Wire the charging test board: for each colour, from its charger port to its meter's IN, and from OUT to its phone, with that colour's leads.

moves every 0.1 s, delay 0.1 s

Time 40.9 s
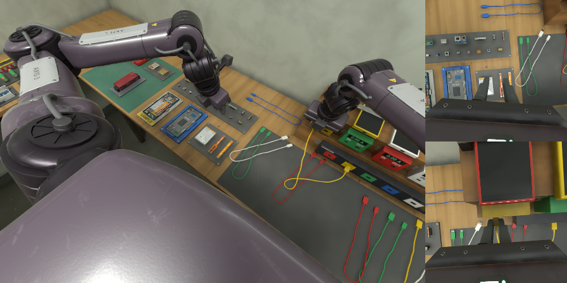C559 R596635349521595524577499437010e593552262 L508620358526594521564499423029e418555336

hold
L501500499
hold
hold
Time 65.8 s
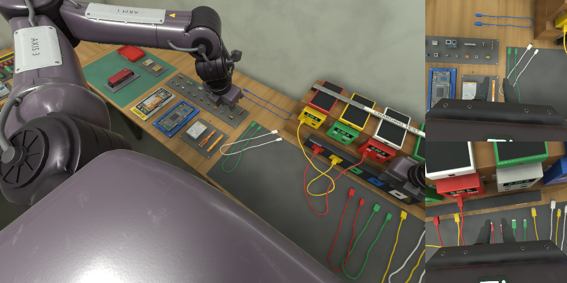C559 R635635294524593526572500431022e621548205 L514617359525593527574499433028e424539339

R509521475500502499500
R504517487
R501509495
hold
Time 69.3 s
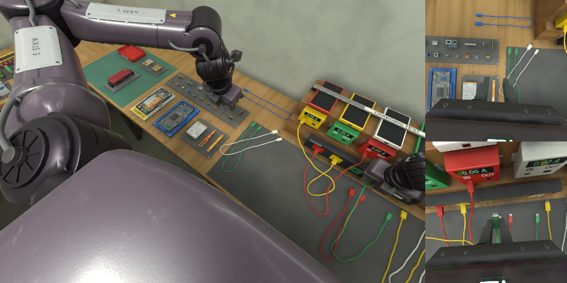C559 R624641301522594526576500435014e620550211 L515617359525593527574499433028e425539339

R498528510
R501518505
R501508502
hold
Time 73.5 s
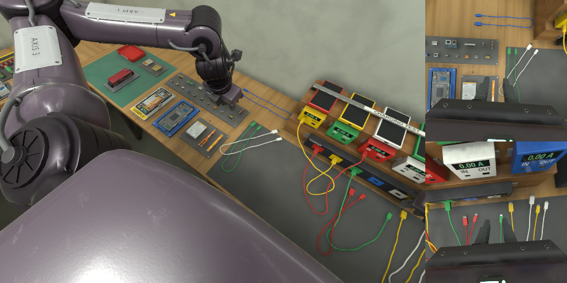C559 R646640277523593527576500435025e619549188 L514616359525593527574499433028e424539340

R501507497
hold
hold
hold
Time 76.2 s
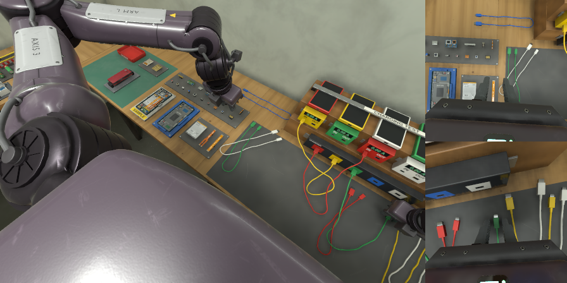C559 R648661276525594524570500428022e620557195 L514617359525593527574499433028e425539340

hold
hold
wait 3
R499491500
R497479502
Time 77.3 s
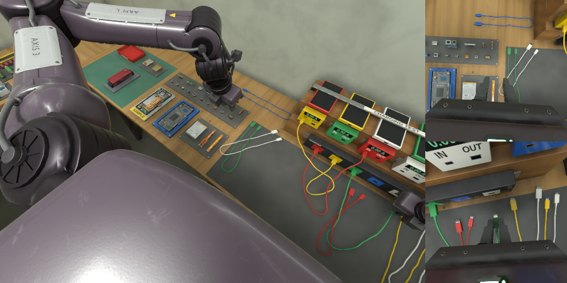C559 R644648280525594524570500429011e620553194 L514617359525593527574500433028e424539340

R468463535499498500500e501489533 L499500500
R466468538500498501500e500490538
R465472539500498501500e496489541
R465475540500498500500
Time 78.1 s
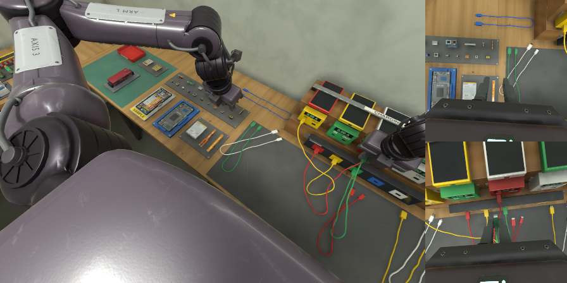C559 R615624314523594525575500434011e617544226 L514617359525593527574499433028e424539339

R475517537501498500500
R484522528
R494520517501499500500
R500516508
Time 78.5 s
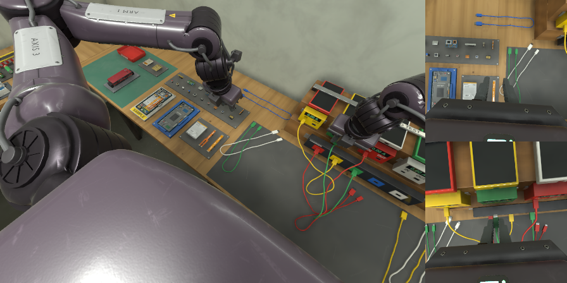C559 R604631331522594526577500436011e608547243 L514617359525593527574499433028e425539339

R502508502
hold
hold
hold
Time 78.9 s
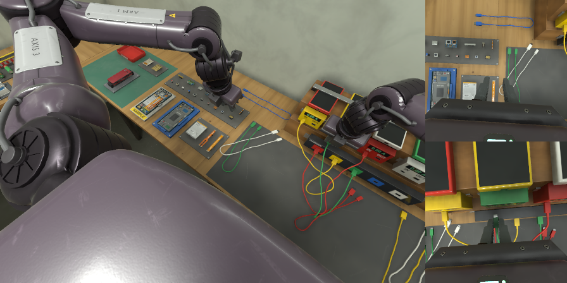C559 R604635334522594526577500436011e606550246 L514617359525593527574499433028e424539339

hold
hold
hold
R501499498
hold
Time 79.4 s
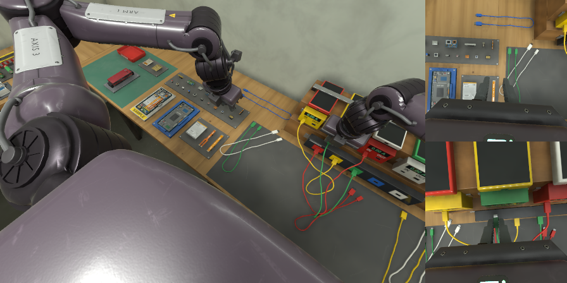C559 R604635334522594526577500436011e606550246 L514617359525593527574499433028e425539339

R500499498
hold
hold
R502500501
R503500503500500499500
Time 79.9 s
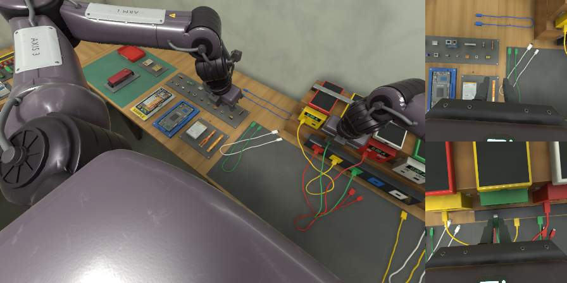C559 R604635334522594526577500436011e607550246 L514617359525593527574499433028e425539339

R503499504
R504499504
R504499503501500500500
R503499502
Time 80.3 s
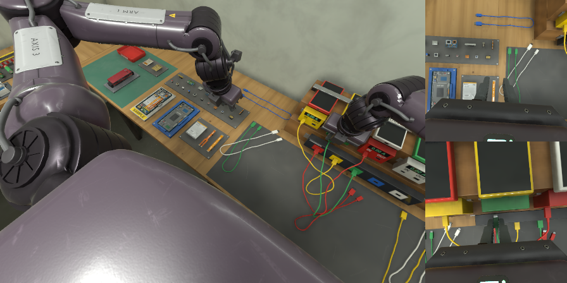C559 R606635336523594526577499436011e605550247 L514617359525593527574499433028e425539339

R503499501
R503499502
R503499503
R504499503
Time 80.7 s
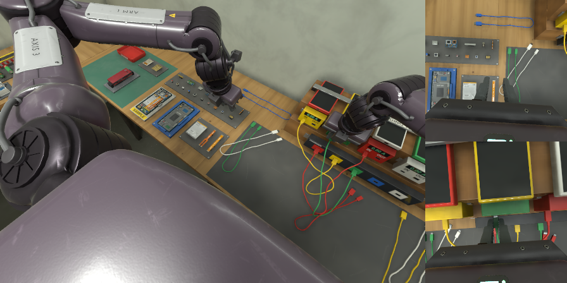C559 R607635337522594526577500436011e605550248 L514617359525593527574499433028e425539339

R505499505
R506499506
R507499506
R507499506
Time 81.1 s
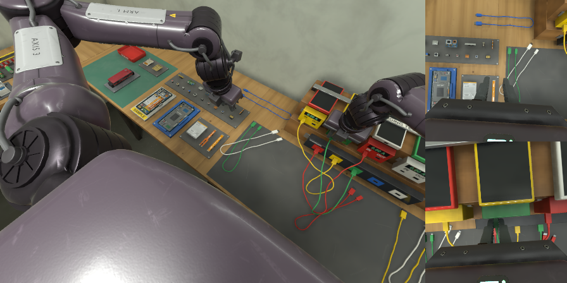C559 R608635339522594526577500436011e604551250 L515617359525593527574499433028e425539340

R506499506
hold
hold
R503499502503500499511
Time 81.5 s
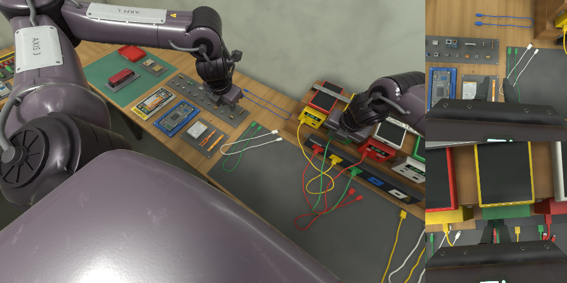C559 R609635340522594525577499436011e603551252 L515617360525593527574499433028e426539340

R500499498
hold
R499498497 L501499497
R498492494 L506501495
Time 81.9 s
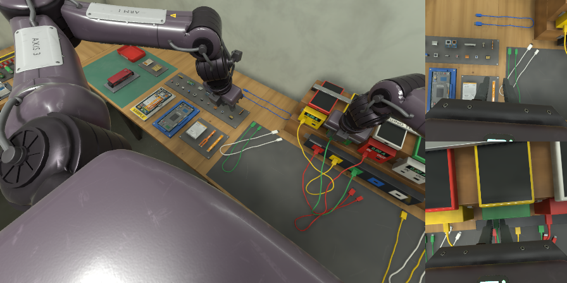C559 R608635338522594527577500436021e604551249 L515617359525593526574499433028e425539339

R496485487e506490493 L516505493500502501500
R499481473 L531512489500503501500
R502481460 L544517485499504501500
R508488450 L546517484499504501500
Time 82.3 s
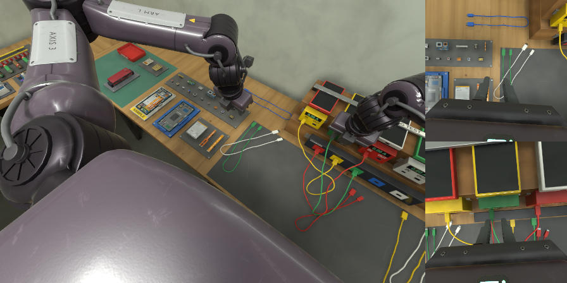C559 R607628330523593528577500436022e609547243 L525621356525594525572500431028e434537342

R511496446500500500506 L540515485500504501500e547498509
R510500452 L528511490500503500500
R507500462 L516506494500502500500
R504501474500500500500 L506503497
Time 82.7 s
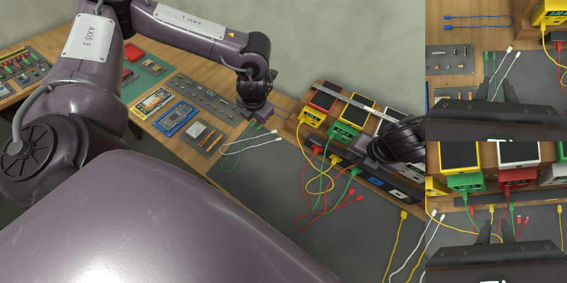C559 R610627310523593528577501436022e616545224 L539627351524594523568500427028e452537347

R502501485e503498488
R501500493
hold
hold
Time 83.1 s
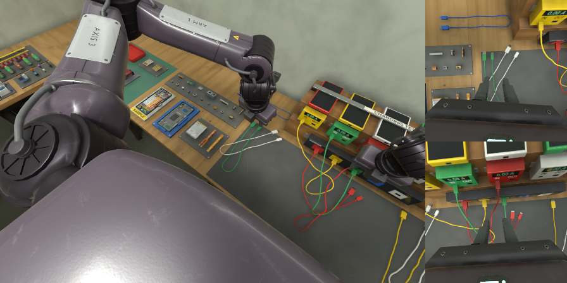C559 R612627304523593528577501436028e619545216 L541628351525594523568500426028e455537347

R499500499
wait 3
L499499499
hold
L499499499
hold
hold
B500498500
B500491500
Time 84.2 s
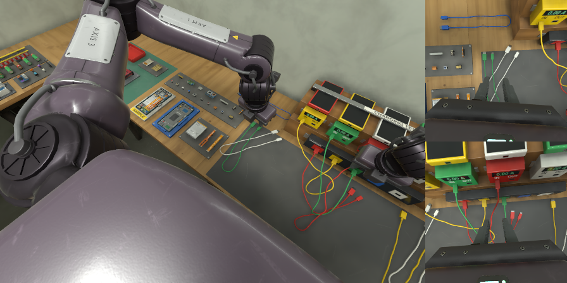C559 R612628304523593528577500436028e619545216 L540628351525594523568500426028e455537347

L499499499 B500481500
B500471500
B499463499
B499455499
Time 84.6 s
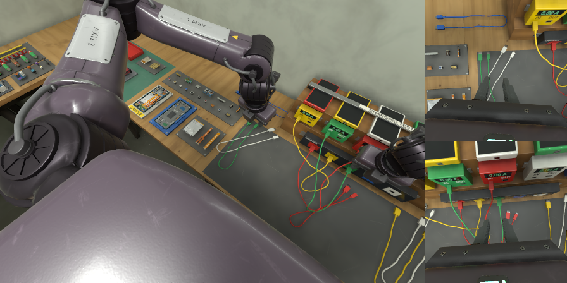C559 R613627303523593528577500436028e621545215 L541628350525594523568500427028e456537346

B499449500
B500444500
B500441500
B500438500
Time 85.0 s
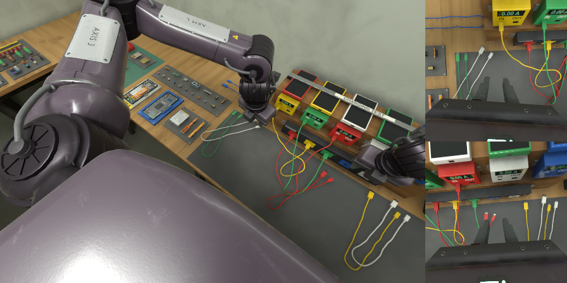C559 R612628304523593528577500436028e619545216 L541628351525594523568500426028e455537347

B499437500
B499437499
B499440499
B499444500
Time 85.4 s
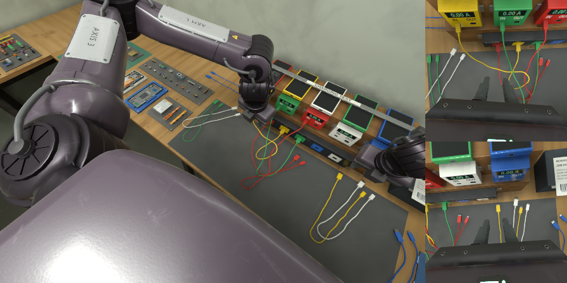C559 R612628304522593528577500436028e619545216 L540628351525594523568500426028e454537347

B500449500
B500455500
B500464500
B499472500
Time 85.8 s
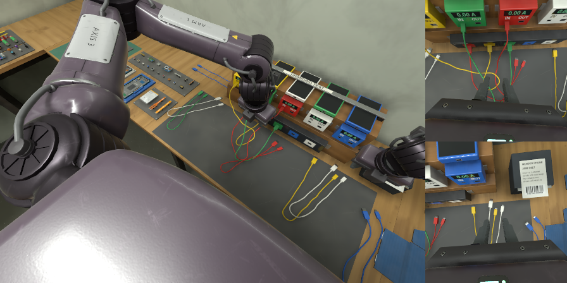C559 R612628304522593528577501436028e618545217 L540628351525594523568501426028e454537348

B500481500
B500490500
hold
hold
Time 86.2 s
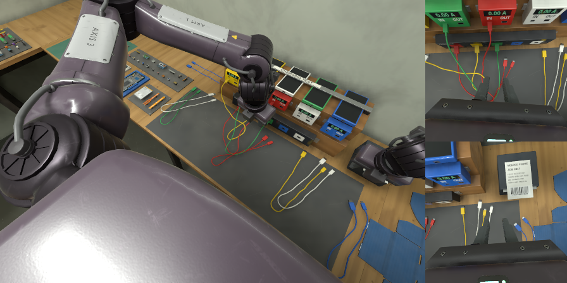C559 R611628305522593528577501436028e618545218 L540628351524594523568501426028e453537348

hold
hold
hold
R501503501500503500497 L507498494
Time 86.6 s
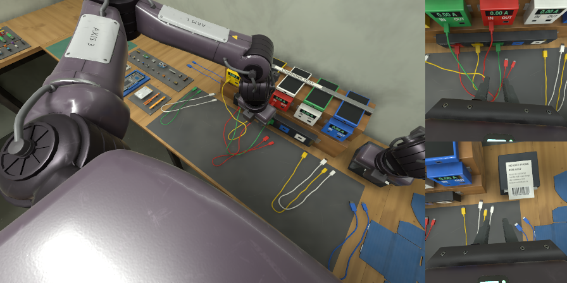C559 R612628304523593528577500436028e619545216 L540628351525594523568500427028e455537347

R501508507500506500500 L515498490500501500500
R503516514499512500500 L527498483500503500500
R503523518499516500500 L539499476500504500500
R503527517500516501500 L545507472500504500500e552502494
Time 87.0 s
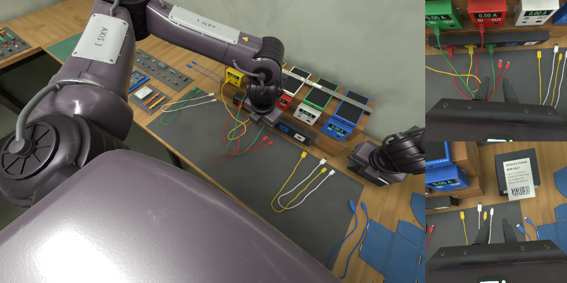C559 R613631308525594525570500429025e618547223 L547627347525594523566500425028e462537348

R503527513500513501500 L544517472500504500500e552508491
R501521506500508500500 L535524476500503499500e542515491
R499514502 L525526482500503499500e531518492
R499507500 L514521490e520515494
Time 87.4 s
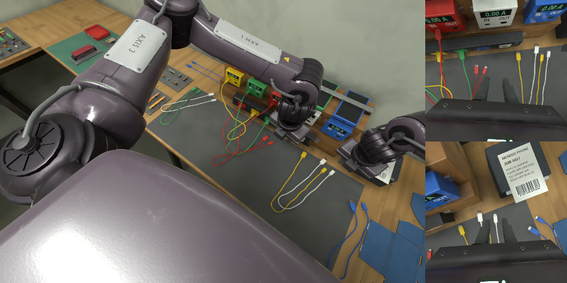C559 R614643313528594519555500417025e613553233 L565634335526594521562500422028e482540344

L507514494e512510496
L502506498
hold
hold
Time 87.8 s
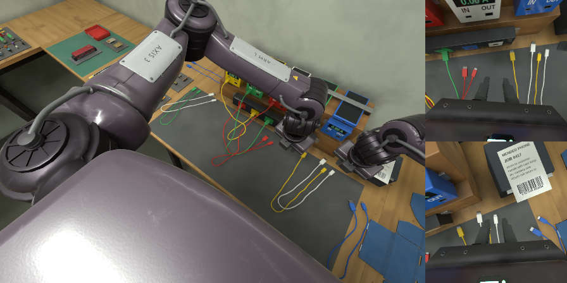C559 R614645314529594519555500417025e613555233 L570641332527594521561500421028e488545342

L499499499
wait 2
R498499500
R497499501 L498499500
hold
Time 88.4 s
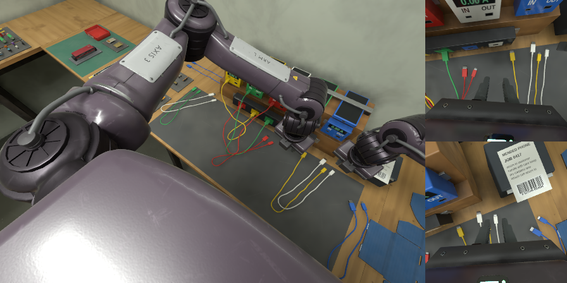C559 R614645314529594519555500417025e613555233 L570641332527594521561500421028e488545342

hold
hold
R498501497
R496503496
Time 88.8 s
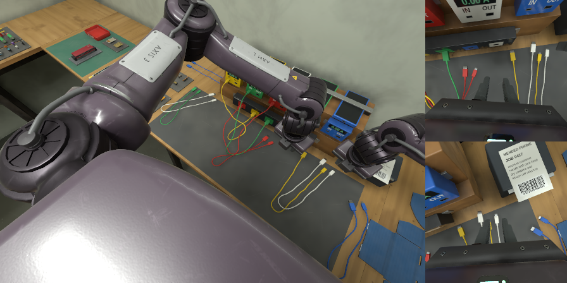C559 R614645314529594519555500417025e613555234 L570641333527594521561500421028e488545342

R495506494500499500500
R493510492
R492514491500498500500
R493517492500498500500
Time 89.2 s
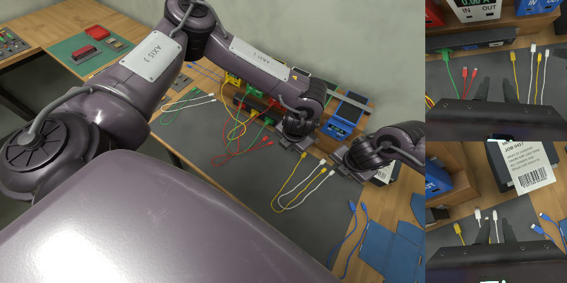C559 R611649312528594519556500417025e613556233 L570641333527594521561500421028e488545342

R494518492500498500500
R494517493
R496515495e498505503
R497513498
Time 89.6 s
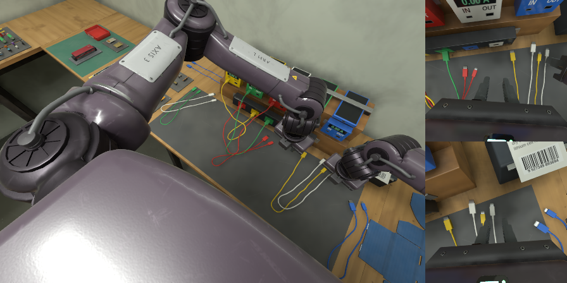C559 R609657309528594520558500419025e613560231 L570641333527594521561500421028e487545342

R498508500
R498506500
R496503505
R493500510
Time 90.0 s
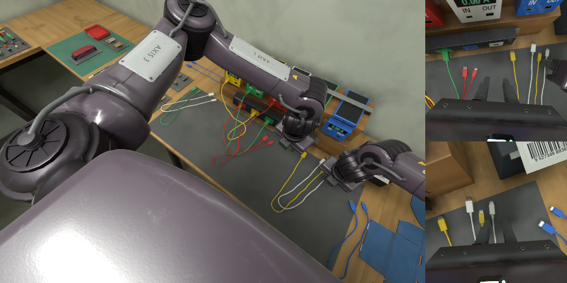C559 R608661309528594520558500419025e613561232 L570641333527594521561500421028e487545342

R494499509
R499499503
R503499496
R507499492
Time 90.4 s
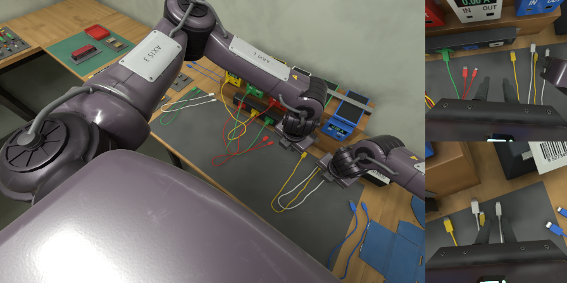C559 R607661312528594520558500419025e611562235 L570641333527594521561500421028e488545342

R510499497
R511499505
R510500508
R509501507
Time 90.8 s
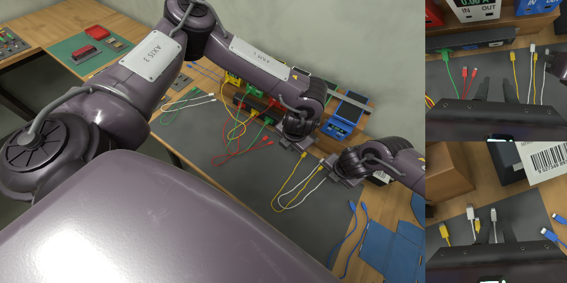C559 R612661312528594520558500419025e612562234 L570641333527594521561500421028e487545343

R505501503
R502500501500499500475
hold
hold
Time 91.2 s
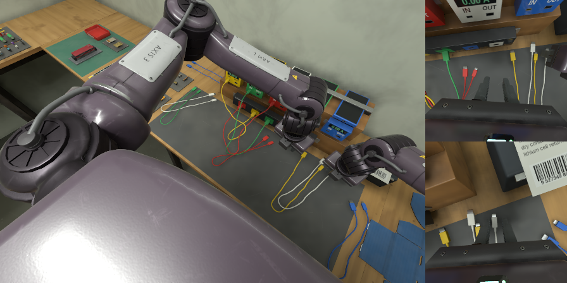C559 R614661314527594520559500419025e611562235 L570641333527594521561500421028e488545342

hold
hold
hold
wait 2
R492496494
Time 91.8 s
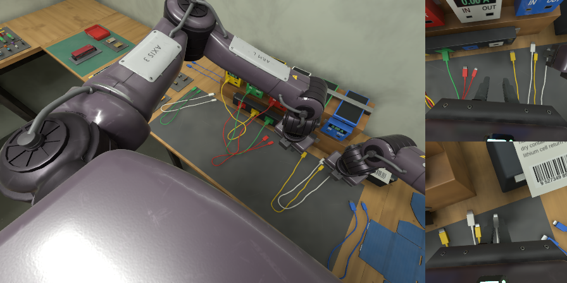C559 R614661314527594520559500419011e611562235 L570641333527594521561500421028e487545342

R485489487e504492495
R481475480
R482462475 L500499499
R493455472 L506500498
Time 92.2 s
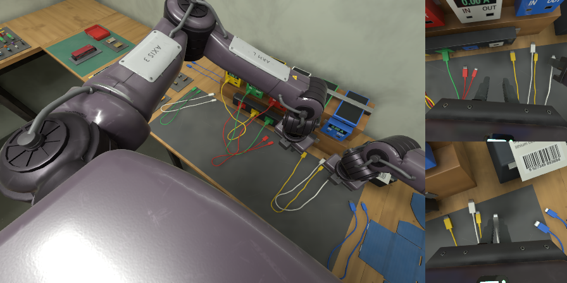C559 R608654307527594520559500419011e613559231 L570641333527594521561500421028e487545342

R508458470 L516500496
R524484472 L531500493
R535514475e506501472 L545500492e540505477
R534529481 L554501491e547507470
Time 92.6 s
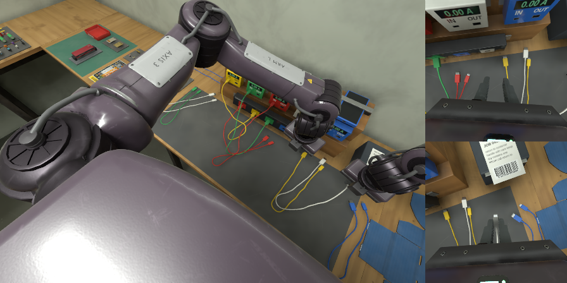C559 R614643296527594520559500419011e619553218 L580641331527594520561500421028e495546339

R525528487 L556502490e547510464
R515521492 L548503490501499499500
R508511495 L538503493
R502503498 L524504496
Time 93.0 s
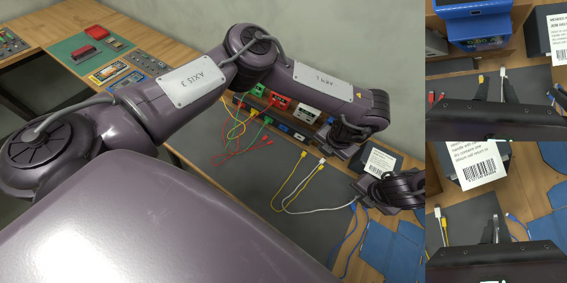C559 R623654291527594520559500419011e619555211 L602642327527594521561500421028e513549325

L513506498
L505504499
hold
hold
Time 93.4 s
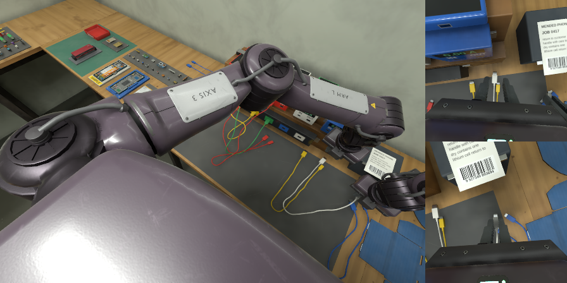C559 R624654290527594520559500419011e619556210 L609645326527594521561500421028e520553316

hold
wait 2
L497498500
hold
L497499500
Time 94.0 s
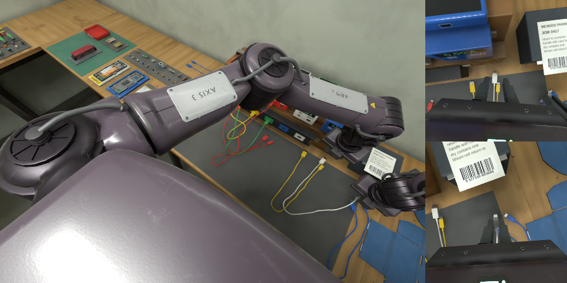C559 R624654290527594520559500419011e619556210 L608644326527594522561500421028e519553317

hold
hold
L497507500
L497515500499498500500
L497522500
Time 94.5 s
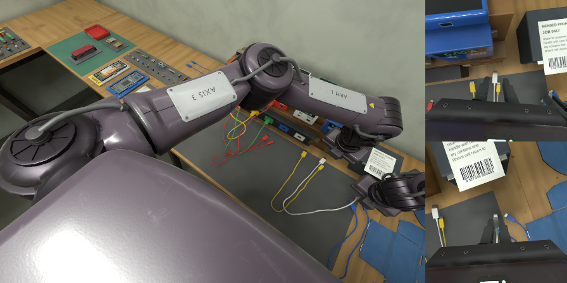C559 R624654290527594520559500419011e619556211 L608646326527594522562500421028e519554317

L496525500500498500500
L496523499500498500500
L497519499
L498514499
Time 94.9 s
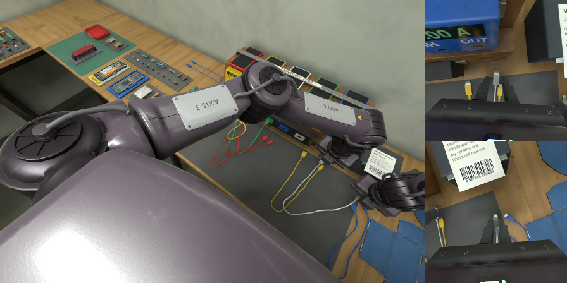C559 R624654290527594520559500419011e619556210 L607656326526594522564500423028e520561314

L498509499
L497504500
L497501500
hold
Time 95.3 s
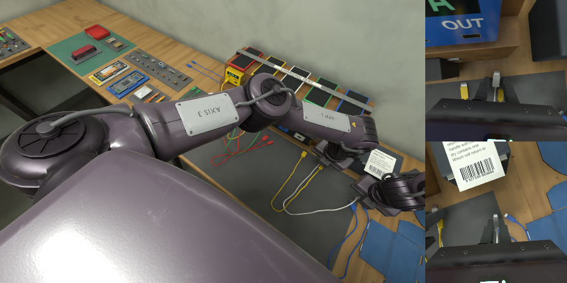C559 R624654290527594520559500419011e619556211 L608661326526594522564500423028e521564312

L497500500500500500472
hold
hold
hold
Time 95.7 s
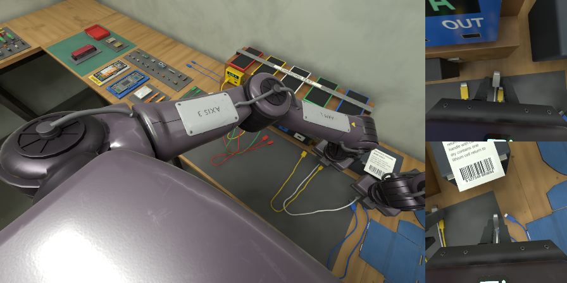C559 R624654290527594520559500419011e619556211 L608661326526594522564500423028e521564312

hold
hold
hold
hold
hold
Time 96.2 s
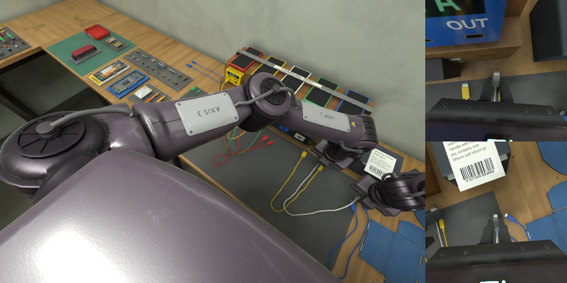C559 R624654290527594520559500419011e619556211 L607661327526594522564500423014e521564312

R499488500 L498489499
R497475501 L495476500500499500500
R492458504500498500500e502482499 L482463505500497500500
R485447508500495500500e501478502 L468458509500495500500
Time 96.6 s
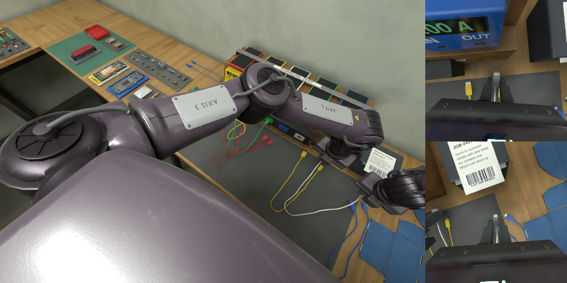C559 R623647291527594520559500419011e619554210 L606654327526594522565500424014e519561315

R477443515500491499500e500478509 L454467515500493500500
R472448518499489499500e498481516 L446483519500491500500
R472456519499489500500e497482517 L452503521499491500500e464503529
R475464517500490500500e496479515 L464517521499492500500
